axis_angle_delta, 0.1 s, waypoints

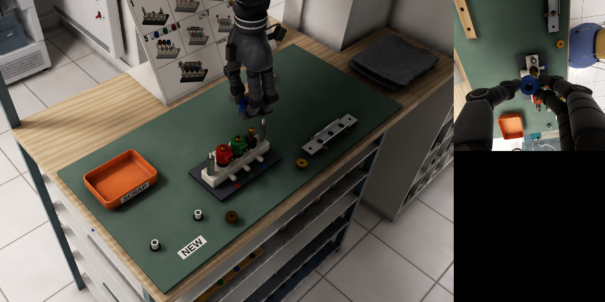R 739 -59 165, -4 0 -100, -96 28 4, 25, tips 0 -26 176, 15 26 178, -15 18 178. Base. Camera 298 534 785, 44 -54 -72, -75 -66 4

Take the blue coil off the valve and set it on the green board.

position: 3.0 -0.3 0.5; rotation: -0.79 -0.21 0.58 0.3; gripper: 1.1; thumb: 0.0 1.0 -0.3; index: 0.0 -0.8 -0.2; middle: 0.0 -0.8 -0.3
base: 0.0 0.0 0.0
